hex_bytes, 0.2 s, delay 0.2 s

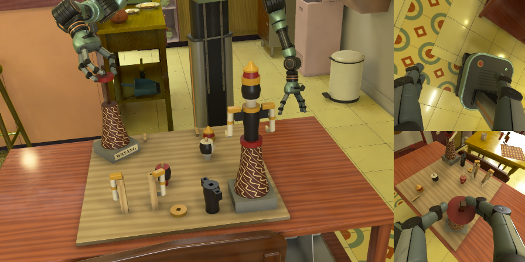R -307 463 1300, 50 69 -53, -65 -11 -76, 40, tips 0 -30 145, 12 18 144, -12 36 147. L 417 992 2061, -3 95 -31, -87 -19 -46, 126, tips 0 75 145, 12 -74 147, -12 -74 147. Base. Camera 1571, -3 46 89, 100 6 0

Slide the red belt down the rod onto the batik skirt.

7257D98D4800800800CD6800800800800800800800800800800800800800800800000800800800800800800800800800800800800
